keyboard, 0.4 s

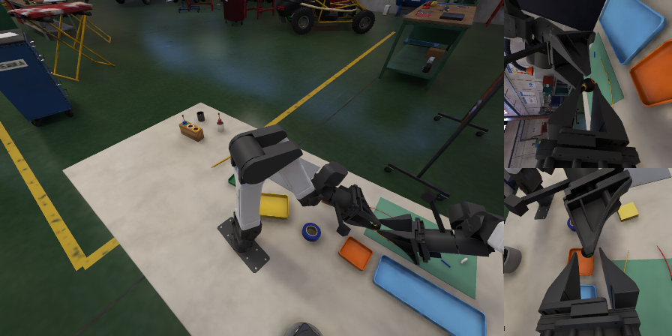R 372 529 284, -73 59 35, 51 12 85, 38. L 356 538 293, 91 28 -31, -30 95 -1, 22. Camera 647, 0 72 70, 100 0 0

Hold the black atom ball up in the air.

R> a3 f1 w3 L> x5
